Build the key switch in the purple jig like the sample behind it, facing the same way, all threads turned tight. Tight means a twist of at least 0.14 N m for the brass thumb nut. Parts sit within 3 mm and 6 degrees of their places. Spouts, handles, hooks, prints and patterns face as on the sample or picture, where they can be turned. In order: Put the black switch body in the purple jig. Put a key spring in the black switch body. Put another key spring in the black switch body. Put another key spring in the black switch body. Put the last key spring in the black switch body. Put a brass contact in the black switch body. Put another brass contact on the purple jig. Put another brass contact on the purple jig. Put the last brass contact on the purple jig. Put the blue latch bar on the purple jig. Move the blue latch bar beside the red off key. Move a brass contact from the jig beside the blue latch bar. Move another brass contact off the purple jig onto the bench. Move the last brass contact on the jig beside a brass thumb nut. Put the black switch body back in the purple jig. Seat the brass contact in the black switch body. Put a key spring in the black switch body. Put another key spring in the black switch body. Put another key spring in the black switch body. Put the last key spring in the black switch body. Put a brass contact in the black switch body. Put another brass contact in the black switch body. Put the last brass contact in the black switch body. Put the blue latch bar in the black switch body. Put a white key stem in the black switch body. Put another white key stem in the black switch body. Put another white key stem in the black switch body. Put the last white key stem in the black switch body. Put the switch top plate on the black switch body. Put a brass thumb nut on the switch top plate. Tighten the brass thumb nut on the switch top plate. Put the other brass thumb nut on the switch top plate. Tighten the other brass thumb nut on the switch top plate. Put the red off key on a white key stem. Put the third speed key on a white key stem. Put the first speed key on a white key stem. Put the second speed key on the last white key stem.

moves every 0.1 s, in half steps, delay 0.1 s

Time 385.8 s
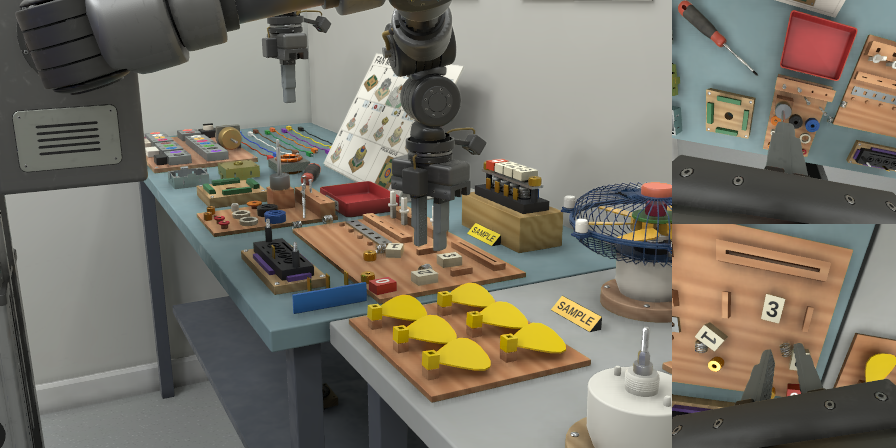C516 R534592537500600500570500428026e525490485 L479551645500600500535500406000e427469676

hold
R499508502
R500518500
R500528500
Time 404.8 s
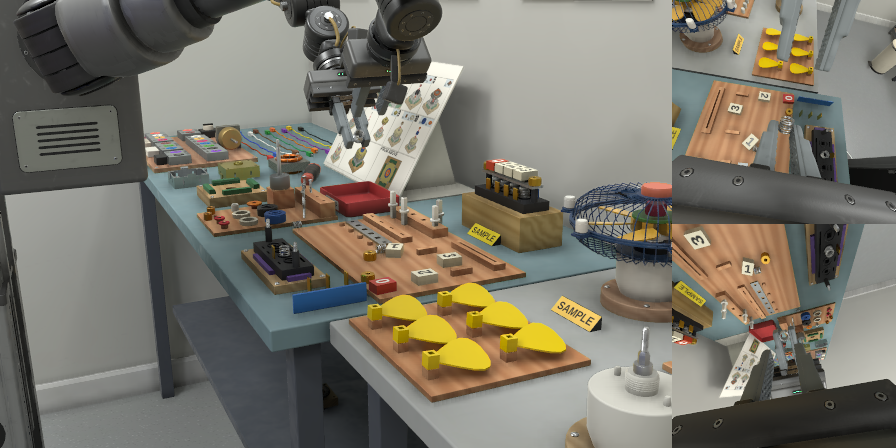C516 R512543547480571568404500471027e517483436 L509557557520571433404500471016e465489657

R492522521
R497512510
hold
hold
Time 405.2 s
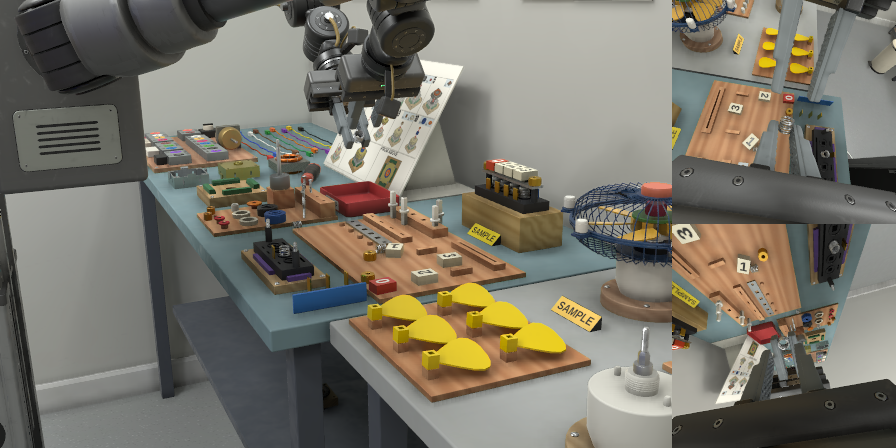C516 R511548551480571568404500471027e520486442 L509557557520571433404500471016e465489657

hold
R498502503
R498506508
R496512514
R496516518
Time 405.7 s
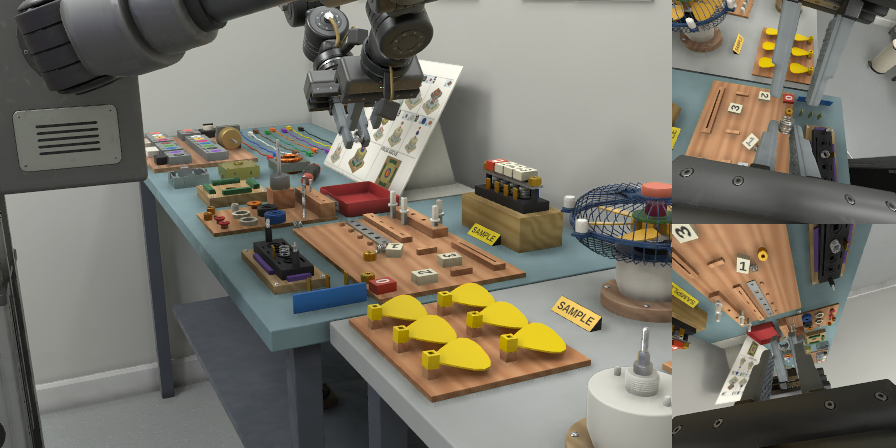C516 R510548552480571568404500471027e520486443 L509557557520571433404500471016e465489657

R494518517
R494518517
R494514513
R497510510
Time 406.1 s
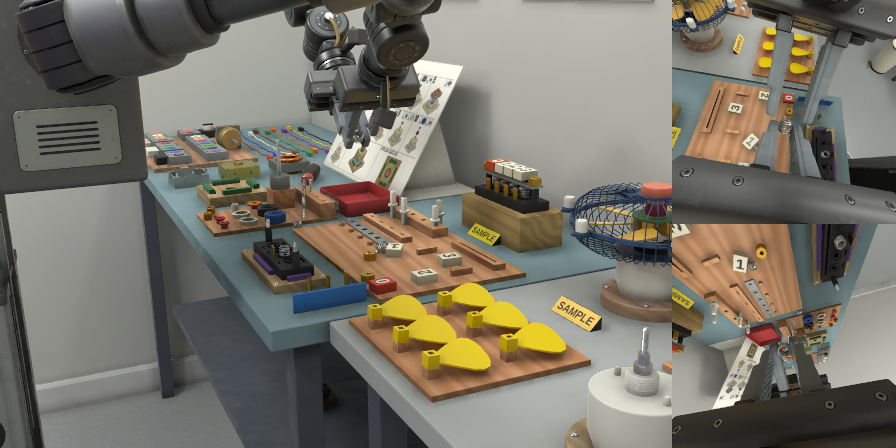C516 R509552555480571568404500471027e522488446 L509557557520571433404500471016e465489657

hold
R499502502
hold
R500500500502500501473
hold
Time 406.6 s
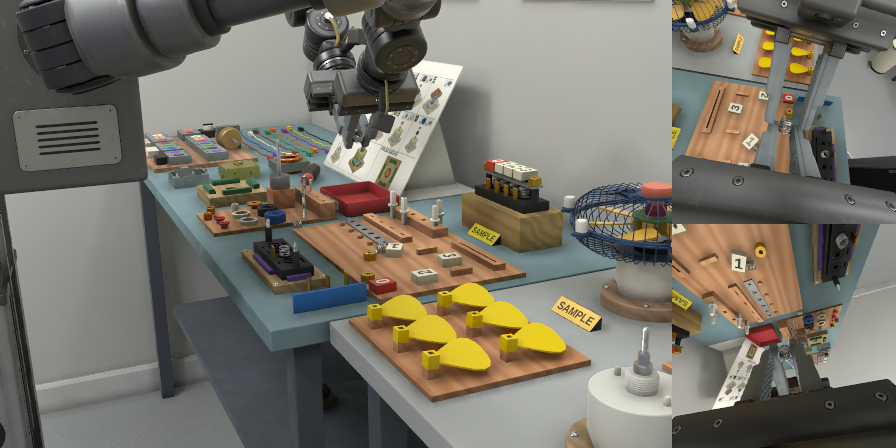C516 R509553556480571568404500471027e523489448 L509557557520571433404500471016e465489657

hold
hold
hold
hold
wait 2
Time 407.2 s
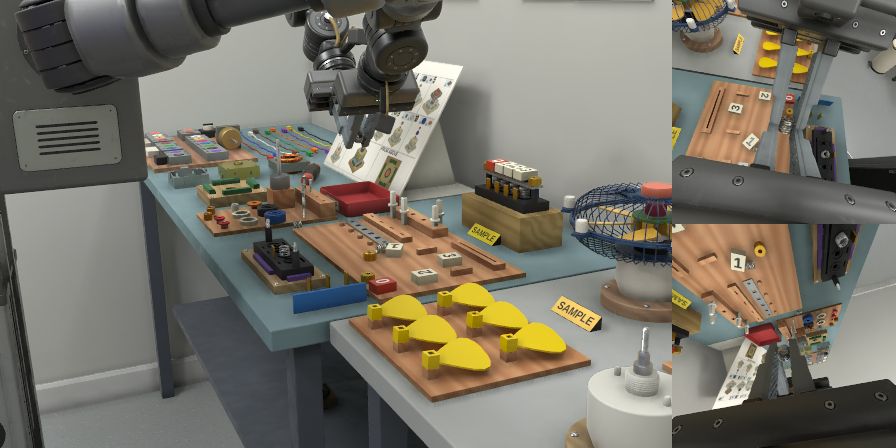C516 R509553556479570568404500471016e523490447 L509557557521571433404500471016e465489657

L498500499500500500511
hold
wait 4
L501496503
L498490508
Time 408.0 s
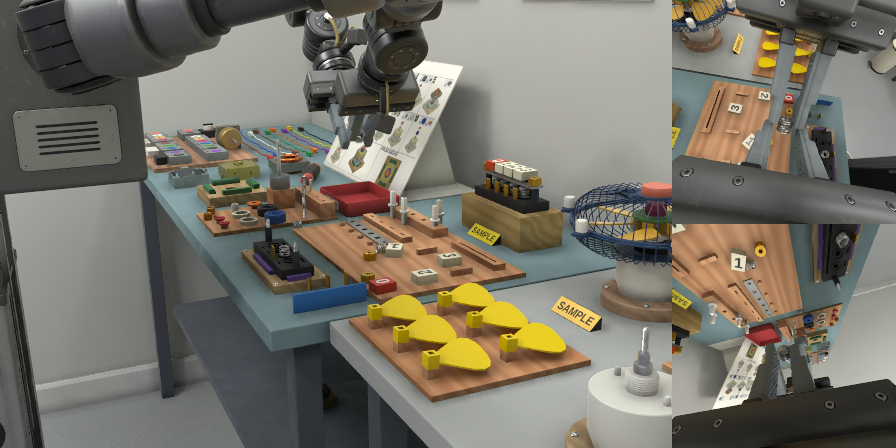C516 R509553556480570568404500471016e523490447 L509557557521571433404500471027e465489657

L494482517
L491472527
L491464534
L489460538
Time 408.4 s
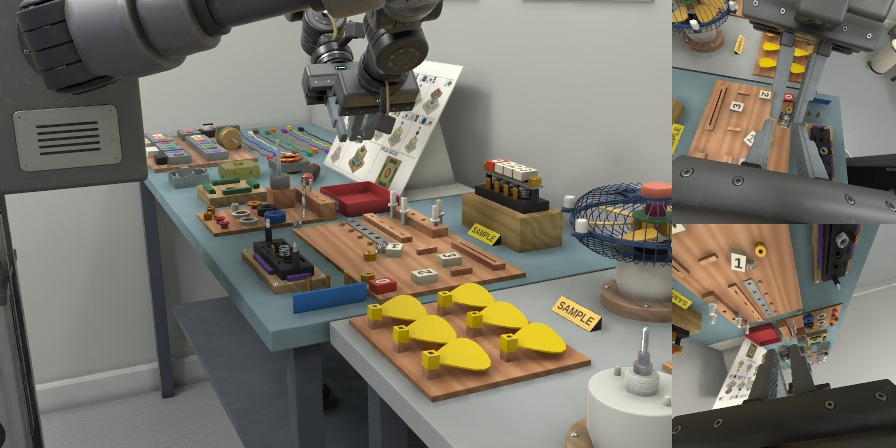C516 R509553556480570568404500471016e523490447 L508553560521571433404500471027e462487659

L490466531
L491474523
L494486513
hold
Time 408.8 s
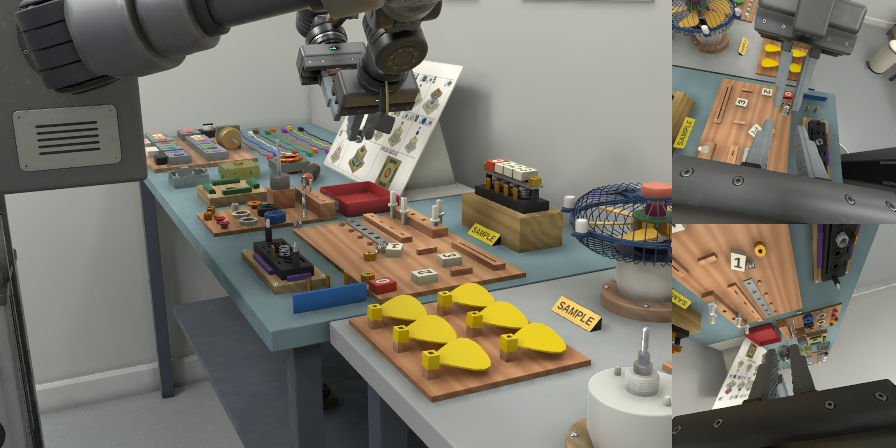C516 R509553556480570568404500471016e523490447 L506547567521571432404500471027e456483664

hold
hold
R494494499492498498500 L495502516508500502500
R487490499483498494500 L489504538520500505500
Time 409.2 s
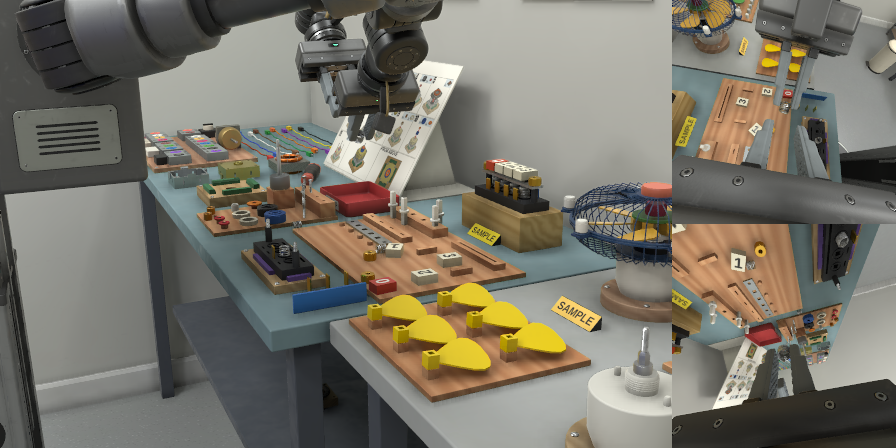C516 R509553556480570568404500471016e523490447 L506546567520571433404500471027e455483665

R470490496459498487500e490408581 L475508572538500511500e483436485
R454496491435498479500e474372634 L464512597552500515500e481418474
R446504486418496473500e451360683 L457512617561500519500e485410463
R439516484416496472500e432382707 L455512627565500521500e490416454
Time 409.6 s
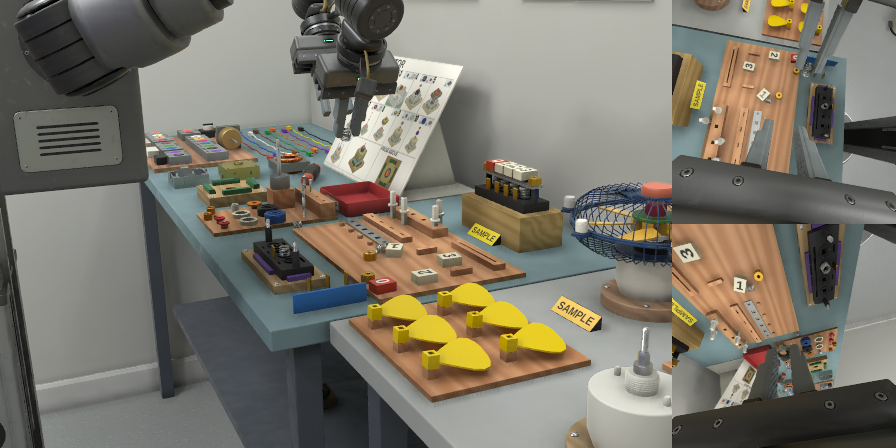C516 R503552555487590542405500469016e521474462 L501548582514588455404501471027e452472662

R440538487432498477500 L456508630563500520500e492428455
R441562490456498485500 L458506627555500517500e490446466
R442584495478496494500 L461506621541500513500e475468494
R443596498492496498500 L461506617525500508500e459488524
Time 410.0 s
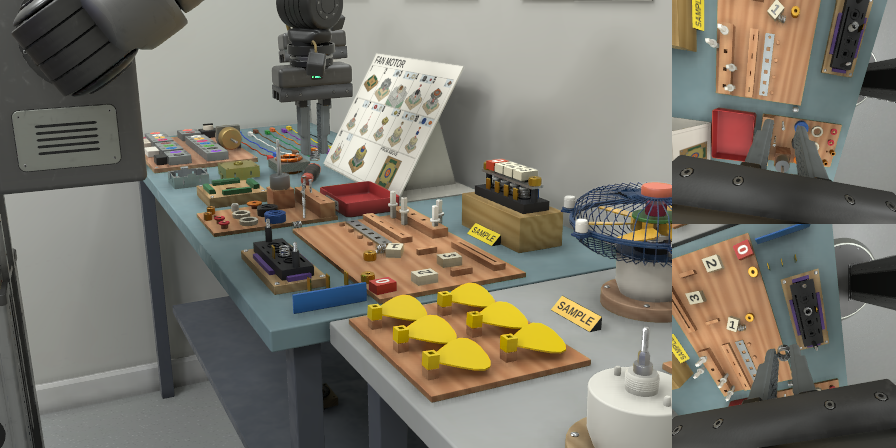C516 R491561553499600502406500467016e510460497 L492550608503600492404500471027e450459655

R445602502500496500500 L461506614e441504551
R445600506 L460506616
R455592505500498500500 L460506612502500501500
R468582502500498500500 L464506602
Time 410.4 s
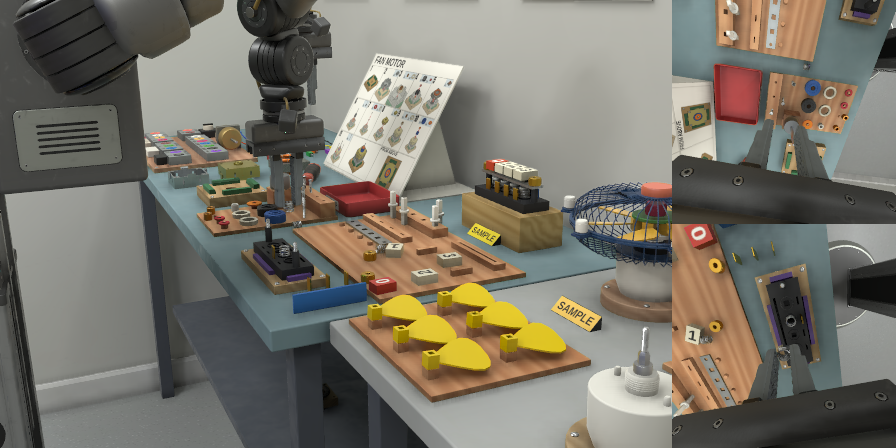C516 R480581553500600500406500465016e511473512 L484551631500600499404500471027e439459664

R484560500 L473502575
R494536499 L484502546
R498516499 L494500522
hold
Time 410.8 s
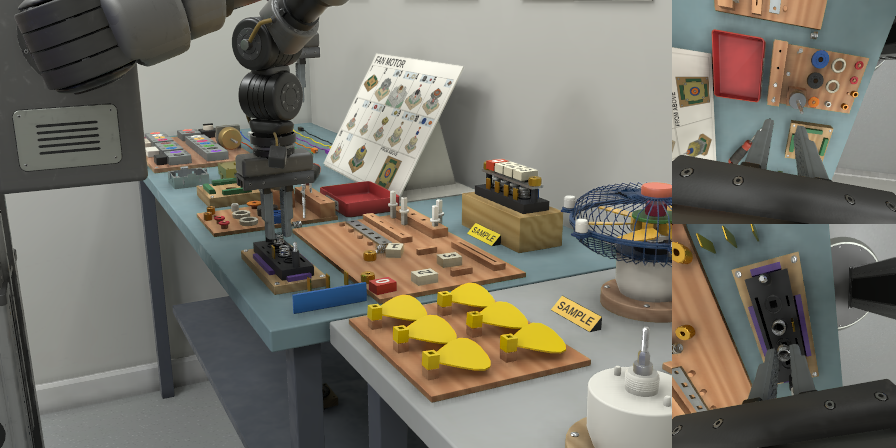C516 R477592553500600500407500464016e511484519 L479552645500600500404500471027e428463672

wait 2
R501502498
R500506500
R500510500
R500510500
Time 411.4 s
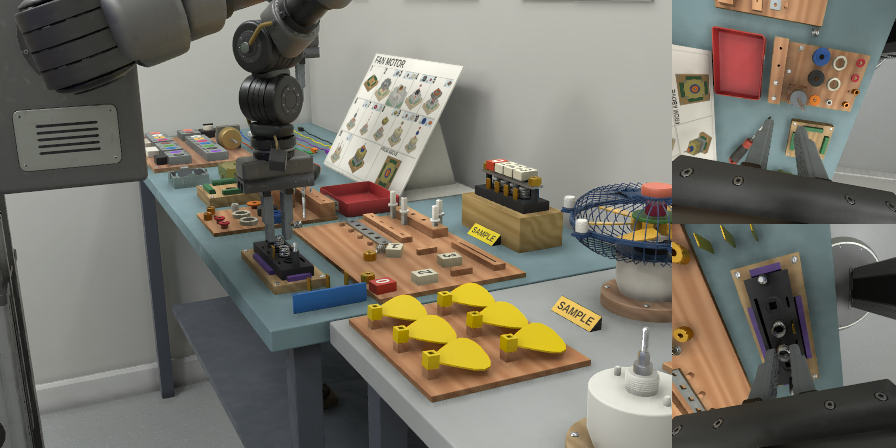C516 R477593553500600500407500465016e512485519 L479552645500600500404500471027e427463672

R500510500
R500508500
hold
hold
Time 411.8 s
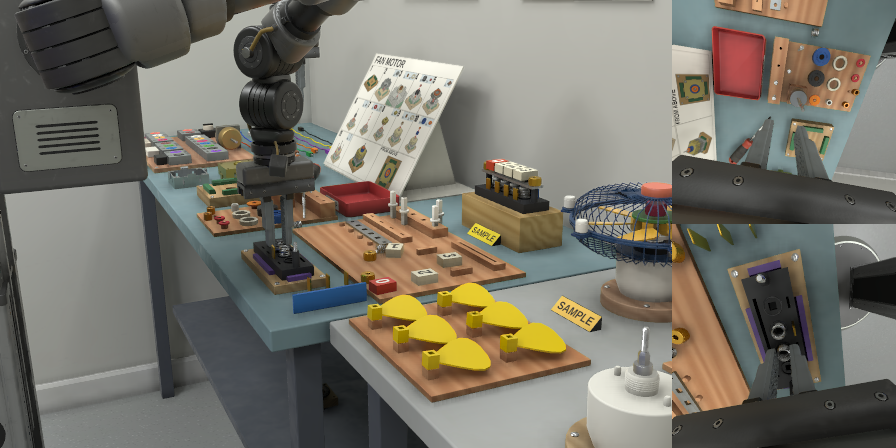C516 R477595553500600500407500465016e512487520 L479552645500600500404500471027e428463672

R498502499500500500510
R498502499500500500506
hold
hold
hold
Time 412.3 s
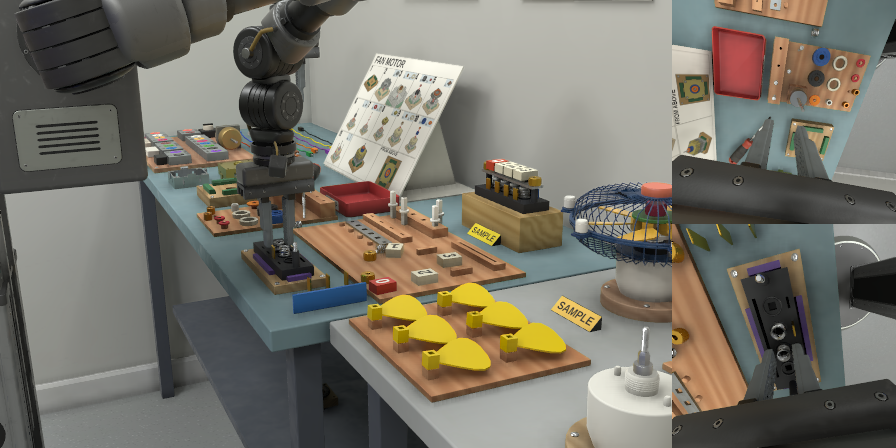C516 R477595553500600500406500465022e512488520 L479552645500600500404500471027e428463672

hold
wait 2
R500494500
R501486498
R503468499500498500500
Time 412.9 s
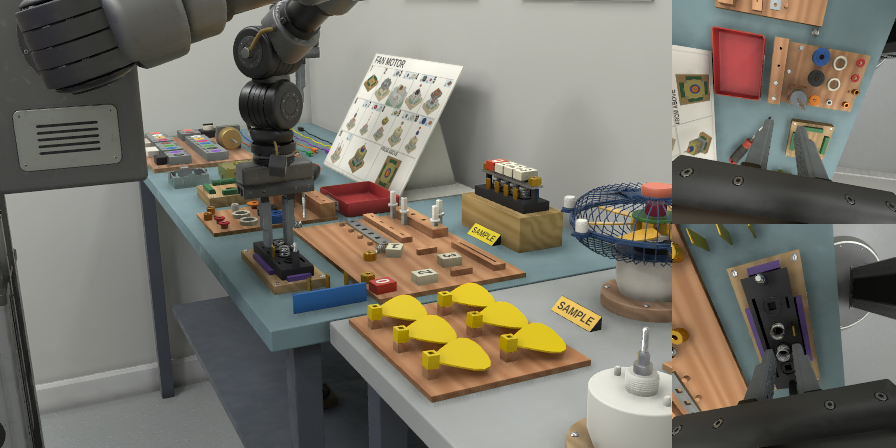C516 R477594553500600500407500464022e512487520 L479552645500600500404500471027e428463672

R504450500500492500500e493450484
R519442500500476500500
R535448500500454500508
R557468502500430500500
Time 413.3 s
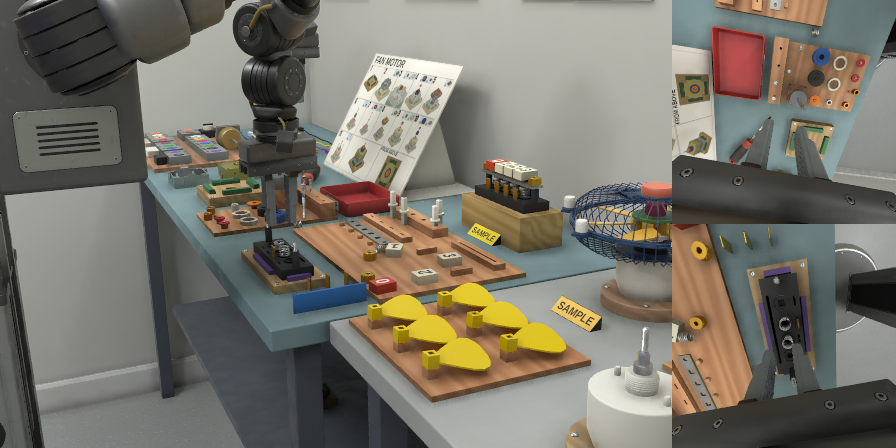C516 R479585553500600500411500454022e511479517 L479552645500600500404500471027e427463672

R572490504500410500500e510484469
R582510503500400500500e510494476 L500500500
R581520505501396498500
R580524504501396498500
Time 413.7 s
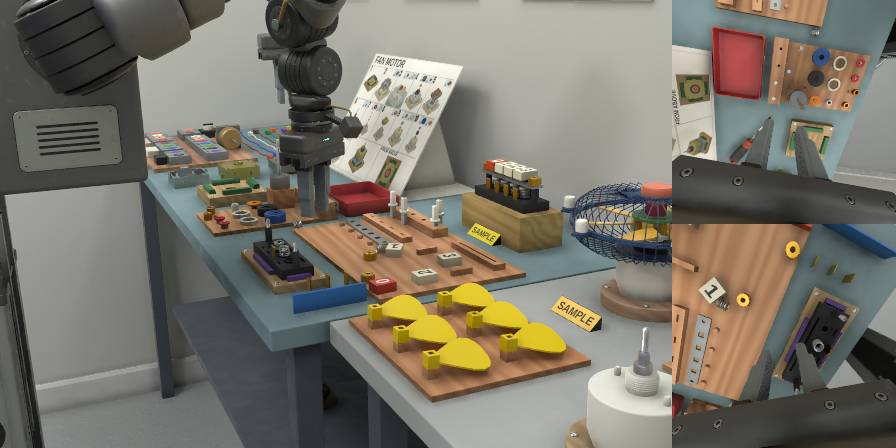C516 R493583554499600500454500411030e513475510 L479552645500600500404500471027e427463672

R578524503501398498500
R572526502501410498500
R560530501500422500500e512528496
R538528502500448500500e511530497
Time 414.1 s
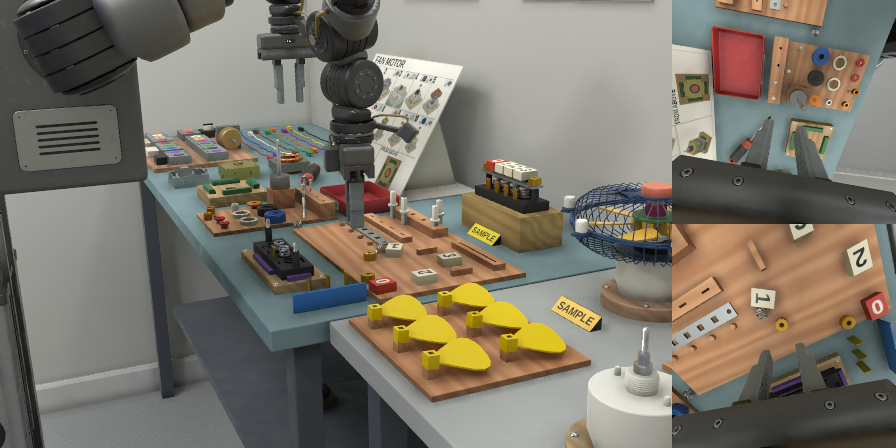C516 R508588555500600500518500402030e515477508 L479552645500600500404500471027e427463672

R521522501501472498500e507522500
R507512500501490498500e503508499
Re502504501
hold
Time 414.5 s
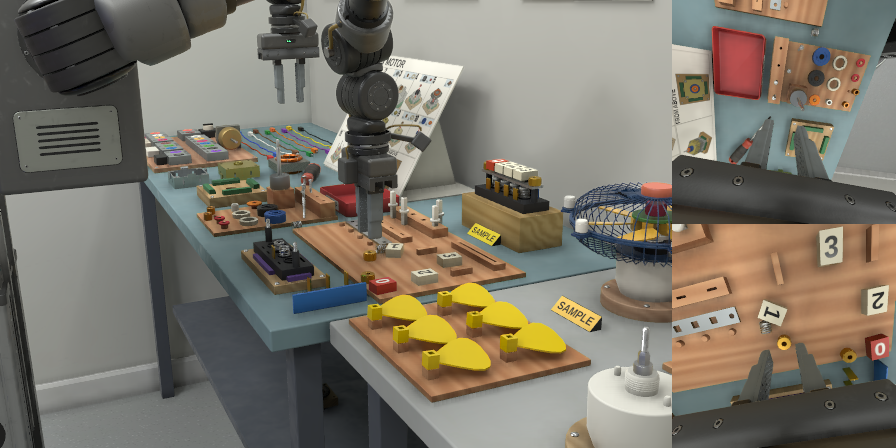C516 R512592555500600501536501407030e517482507 L479552645500600500404500471027e427463672

hold
hold
R500506500
R500514500
